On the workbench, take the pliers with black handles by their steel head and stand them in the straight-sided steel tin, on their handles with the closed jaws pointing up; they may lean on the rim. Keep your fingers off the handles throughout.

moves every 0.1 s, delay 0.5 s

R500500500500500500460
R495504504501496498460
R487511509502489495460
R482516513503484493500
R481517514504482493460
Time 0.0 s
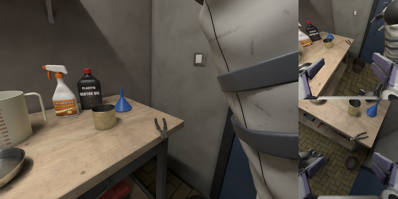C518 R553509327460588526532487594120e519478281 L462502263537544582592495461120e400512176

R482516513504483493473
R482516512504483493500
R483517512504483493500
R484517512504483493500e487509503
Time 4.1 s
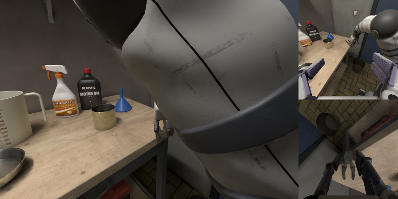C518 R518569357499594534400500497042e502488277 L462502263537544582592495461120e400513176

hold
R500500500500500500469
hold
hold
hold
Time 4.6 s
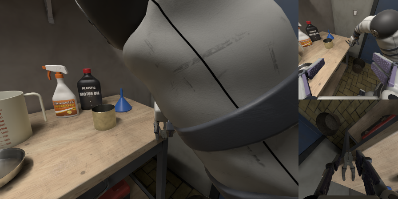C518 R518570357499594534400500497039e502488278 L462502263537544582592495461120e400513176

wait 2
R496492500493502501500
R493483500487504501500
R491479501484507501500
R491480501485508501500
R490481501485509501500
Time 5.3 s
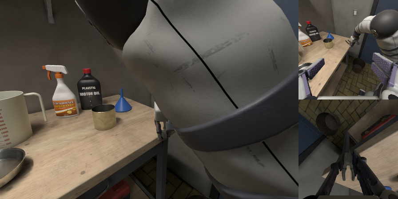C518 R518570357499594534400500497024e502488278 L462502263537544582592495461120e400513176

R489482501485510502500
R489483502486511503500
R489484503487512504500
R490485504488512504500
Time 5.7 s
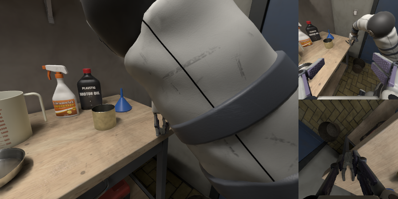C518 R515564357501599516400500505024e502490285 L462502263537544582592495461120e400513176

R490485505488513504500
R491486507489513505500
R492488508489513505500
R493489508490514506500
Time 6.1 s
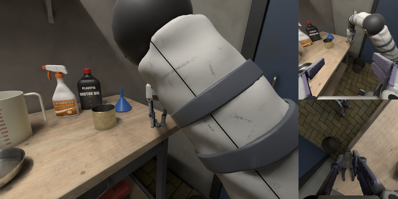C518 R511557357500600496402500518024e505492292 L462502263537544582592495461120e400513176

R494490508491515506500
R494490509491515507500
R495492509492515506500
R497492510493516507500
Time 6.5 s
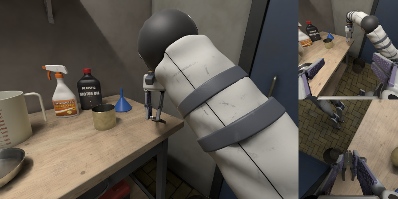C518 R507551359492597478407500536024e511496304 L462502263537544582592495461120e400513176

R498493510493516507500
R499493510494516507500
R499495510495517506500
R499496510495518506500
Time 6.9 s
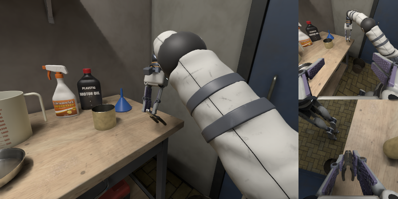C518 R504546363477591466418500557024e521502316 L462502263537544582592495461120e400513176

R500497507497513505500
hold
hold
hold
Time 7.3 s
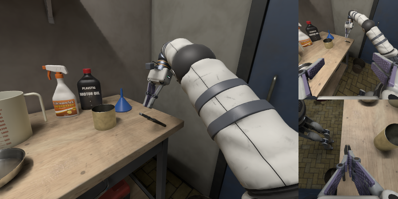C518 R503543366463586464431500572000e527504320 L462502263537544582592495461120e400513176

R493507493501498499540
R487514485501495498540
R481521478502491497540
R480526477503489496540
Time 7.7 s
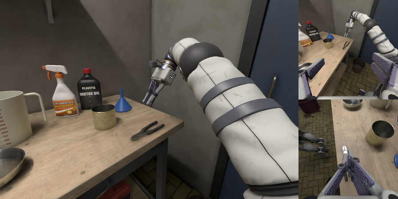C518 R503542369451581468445500584000e530503321 L462502263537544582592495461120e400513176

R483527481503488495540
R488524487503489495540
R494515494502493497533
hold
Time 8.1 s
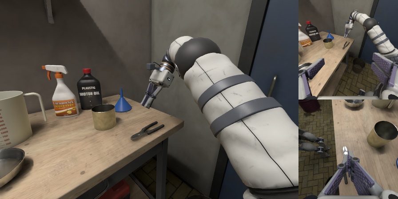C518 R499546365454582467441499581000e523500316 L462502263537544582592495461120e400512176

hold
hold
R497513497
R494526494500500500487
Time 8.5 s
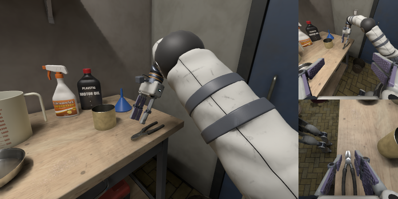C518 R493555359463586464430500572043e516500312 L462502263537544582592495461120e400512176

R494528493e487506496
R495522495
R497515497
R498510498
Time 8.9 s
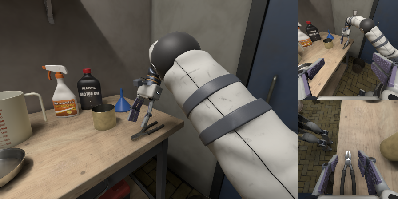C518 R493557358465587464429500570056e514501311 L462502263537544582592495461120e400512176

R499505499
hold
hold
R500501499500500500479
